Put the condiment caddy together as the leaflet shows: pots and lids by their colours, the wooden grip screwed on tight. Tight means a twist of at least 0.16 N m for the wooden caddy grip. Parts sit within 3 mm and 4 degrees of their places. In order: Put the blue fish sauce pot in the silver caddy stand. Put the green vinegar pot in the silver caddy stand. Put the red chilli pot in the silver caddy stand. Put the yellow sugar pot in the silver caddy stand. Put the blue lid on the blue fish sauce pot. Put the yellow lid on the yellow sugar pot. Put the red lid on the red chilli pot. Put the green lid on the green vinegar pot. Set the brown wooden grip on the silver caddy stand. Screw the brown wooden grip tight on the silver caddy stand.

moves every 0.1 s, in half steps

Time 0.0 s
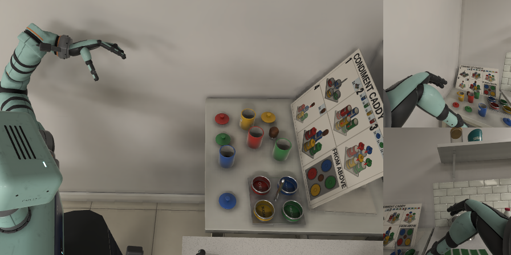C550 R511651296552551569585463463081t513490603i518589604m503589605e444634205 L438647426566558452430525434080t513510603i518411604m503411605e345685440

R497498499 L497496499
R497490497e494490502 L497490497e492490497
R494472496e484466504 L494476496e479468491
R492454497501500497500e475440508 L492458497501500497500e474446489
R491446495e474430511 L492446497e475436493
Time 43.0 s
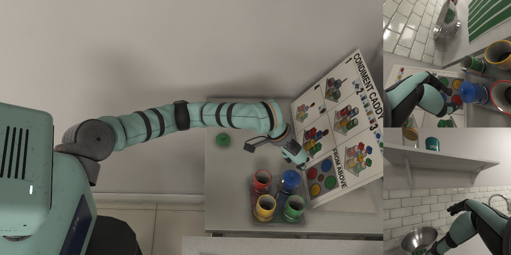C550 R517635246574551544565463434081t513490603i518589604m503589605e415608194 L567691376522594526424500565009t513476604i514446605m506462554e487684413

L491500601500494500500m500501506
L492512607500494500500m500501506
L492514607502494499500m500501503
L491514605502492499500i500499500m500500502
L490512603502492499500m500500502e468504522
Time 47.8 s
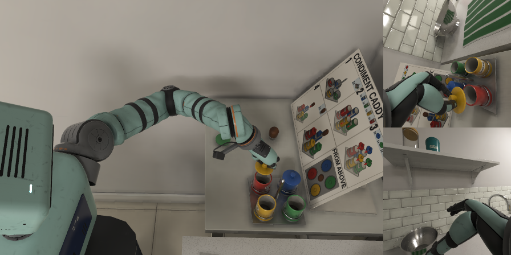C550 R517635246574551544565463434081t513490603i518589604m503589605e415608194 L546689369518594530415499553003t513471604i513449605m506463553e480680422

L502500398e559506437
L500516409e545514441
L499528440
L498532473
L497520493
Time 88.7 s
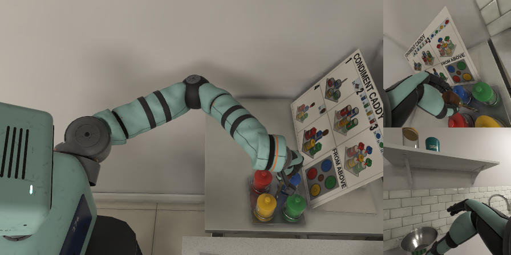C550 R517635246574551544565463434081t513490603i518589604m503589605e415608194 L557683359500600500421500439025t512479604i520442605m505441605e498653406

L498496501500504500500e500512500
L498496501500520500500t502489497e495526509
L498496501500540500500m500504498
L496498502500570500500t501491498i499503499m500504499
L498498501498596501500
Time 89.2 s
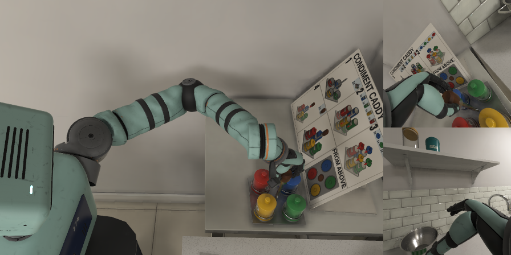C550 R517635246574551544565463434081t513490603i518589604m503589605e415608194 L557683359499600500403499475025t514479604i520442605m505441605e494661411

L498496501498608501500t500490498i499504499
L498496501499610498500t500489497
L498498501499610498500e485544506
L500496500500610500500
L500496500498610501500t499489497
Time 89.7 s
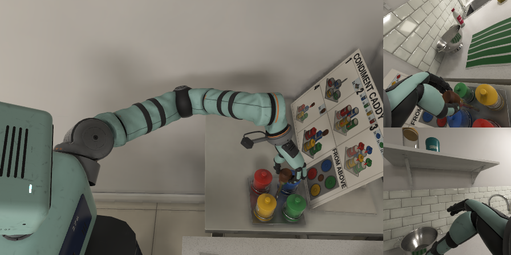C550 R517635246574551544565463434081t513490603i518589604m503589605e415608194 L557683360500600501430499571025t515479604i520442605m505442605e489672416

L499496498498610501500t498489497e532506457
L499496498498610501500
L499496498498606501500
L498496496500584500500
L498496496500554500500t497492498i500504499
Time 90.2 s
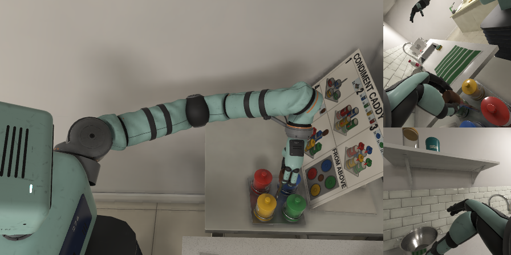C550 R517635246574551544565463434081t513490603i518589604m503589605e415608194 L557684360500600499512500599025t515479604i520442605m505442605e498669403

L498496496500510500500t499497500i500501500m500501500
L498496496503468501500t500501500i500499500m500499500
L497496499503430501500i500498500m500498500e472530537
L497496499500402500500t500501500i500497500m500497500
L497496499500392500500t501501500i500497500m500497500
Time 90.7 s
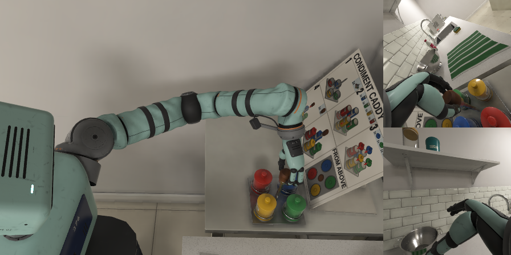C550 R517635246574551544565463434081t513490603i518589604m503589605e415608194 L557683359500600501459499591030t515483605i520439605m505439605e494672409

L496496500498392501500t501501500m500497500e465504542
L496498500499392498500
L497498499499392498500
L499496498499390498500t499501500e510468498
L499496498500390500500t497497500i500502500m500503500
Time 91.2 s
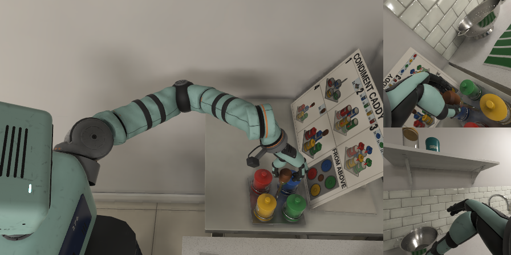C550 R517635246574551544565463434081t513490603i518589604m503589605e415608194 L557684359500600500401500511033t515483605i520438605m505437605e489667416

L499498498500390500500t497496500i500504500m500505500
L497496499500394500500t498496500i500504500m500505500
L498494501502418499500t500497499i500501500m500501499
L498494501502448499500t501493499i499501500m500502499
L498494501500490500500t501489497i499503499m500503498
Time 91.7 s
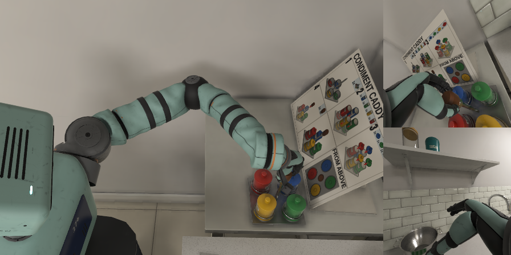C550 R517635246574551544565463434081t513490603i518589604m503589605e415608194 L557683359500600500418500442027t512480604i520441605m505440605e497655407

L496496502500532500500t501490498
L496496502500570500500t501489498i500505499m500506499e476554531
L499496503500598500500t500490498
L499496503500608500500
L498498501500610500500i499503499
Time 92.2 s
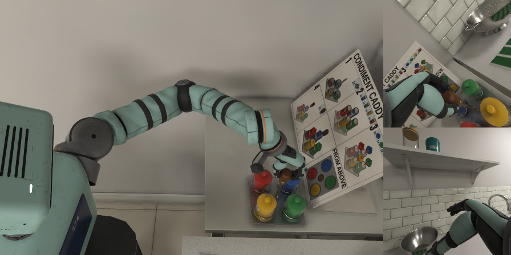C550 R517635246574551544565463434081t513490603i518589604m503589605e415608194 L556683359499600501401499517025t514479605i520442605m505441605e490666415

L498498501498610501500e485542506
L500496500498608501500
L500498500498610501500
L500496500498610501500e533506459
L500496500498610501500t497489498i500503500m500504499
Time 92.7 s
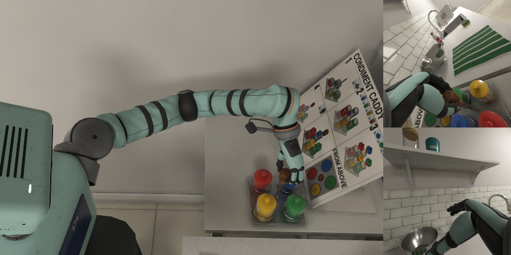C550 R517635246574551544565463434081t513490603i518589604m503589605e415608194 L556683360500600500464500593025t515479605i520442605m505442605e492673412

L499496498498606501500
L499496498500584500500
L501496497500554500500t497493498i500503500m500503499
L498496496500510500500t499498500i500501500m500501500
L498496496500468500500t500501500i500499500m500499500
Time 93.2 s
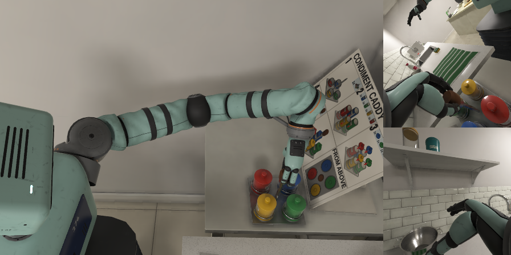C550 R517635246574551544565463434081t513490603i518589604m503589605e415608194 L557683359500600500510500600026t515481605i520442605m505442605e499667402

L499496498501430502500m500498500e472530537
L497498499501404502500t500501500i500497500m500497500
L496498500500394500500t501501500i500497500m500497500
L496496500499390498500t501502500i500497500m500497500e464502545
L496496500499390498500t501502499i500499500
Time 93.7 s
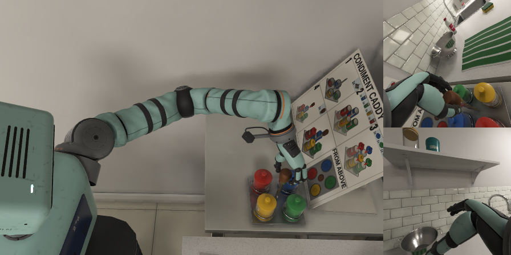C550 R517635246574551544565463434081t513490603i518589604m503589605e415608194 L557683359500600500425499567033t515484605i520438605m505438605e490672415

L497496499500392500500e493476514
L499496498500392500500t499501500
L499498498500390500500t497496500i500503500m500503500
L497498499499390498500t498495500i500505500m500505500
L497494499499394498500t499499500i500501500m500501500
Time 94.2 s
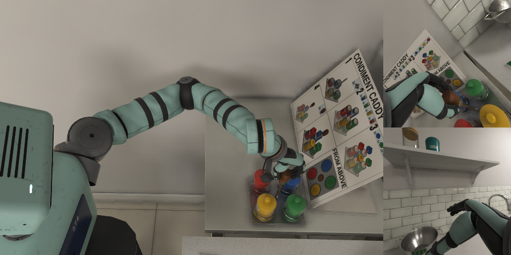C550 R517635246574551544565463434081t513490603i518589604m503589605e415608194 L557684359500600500405500470028t513481605i520441605m505440605e492661414

L498494501500418500500t500495499i499503499m500503499
L498494501502448499500t500491498i499504499m500504498
L498496501502490499500t500488497i499506499m500506498
L498496501500532500500t501489498e492530512
L496496502499570503500
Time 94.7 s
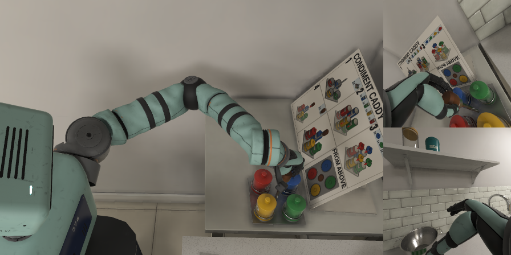C550 R517635246574551544565463434081t513490603i518589604m503589605e415608194 L557683359500600500409500458025t513479604i520442605m505441605e496657409

L496496502499596503500
L498496501500608500500
L498496501499610498500
L498496501497610499500e484544509
L500496500497610499500
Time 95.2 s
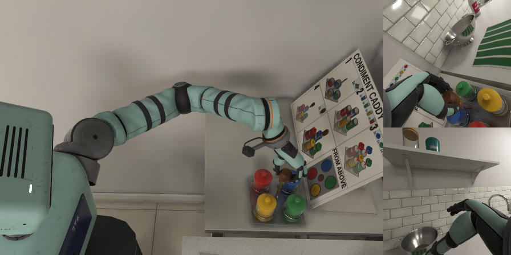C550 R517635246574551544565463434081t513490603i518589604m503589605e415608194 L556683359499600501417499555025t514480605i520442605m505442605e488670417

L500496500497610499500
L500496500500610500500e534508456
L499496498500610500500t498491498m500503499
L499496498498606501500
L499496498498584501500t497492498i500504499
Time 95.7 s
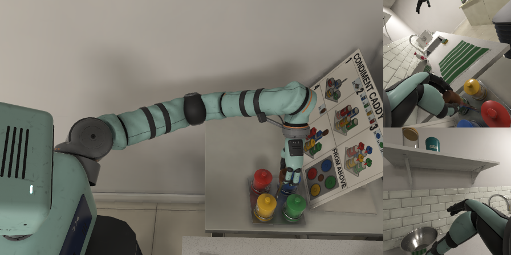C550 R517635246574551544565463434081t513490603i518589604m503589605e415608194 L557684360500600500501500600025t515480605i520442605m505442605e496670406

L499496498500558500500
L499496498500530500500
hold
Lt497490497
Lt496490497i499505499
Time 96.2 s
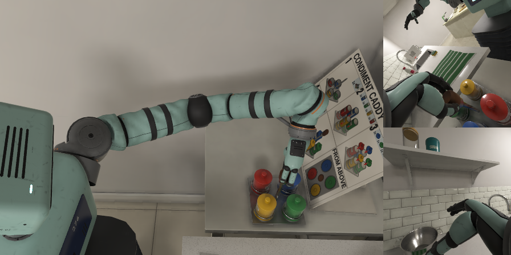C550 R517635246574551544565463434081t513490603i518589604m503589605e415608194 L557684360500600499520501598025t515479604i521442605m505442605e500666401

L497498499
hold
L499496498
hold
Lt498492498i499504499
L499496498500484500500t499497500i500502500m500501500
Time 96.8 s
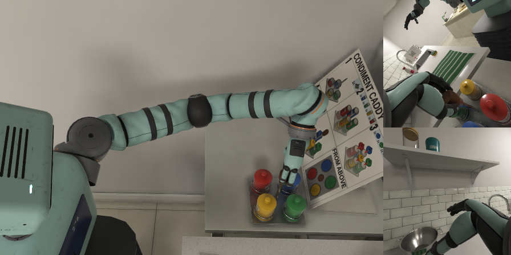C550 R517635246574551544565463434081t513490603i518589604m503589605e415608194 L557684360500600499520501598025t513479604i521442605m505441605e500666401

L500496496502464499500t500501500i500499500m500499500
L498496496503434501500t500501500
L497496499501406502500t500501500i500498500m500498500
L496496500497394499500t501501500i500497500m500497500e459520553
L496494500499392498500
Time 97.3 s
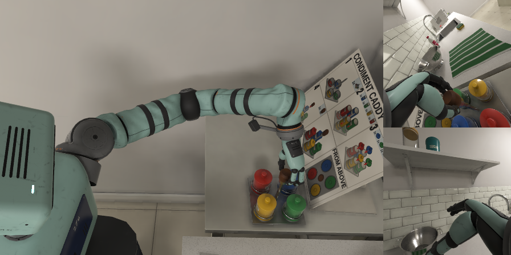C550 R517635246574551544565463434081t513490603i518589604m503589605e415608194 L557684359499600501453499588030t513483605i521440605m505439605e492671413

L497496499499392498500
L497498497499392498500i500499500e490478517
L497498499497392499500t500501500i500498500
L499496498497390499500t499498500i499502500m500501501
L500496500500390500500t499496500i499505500m500504501
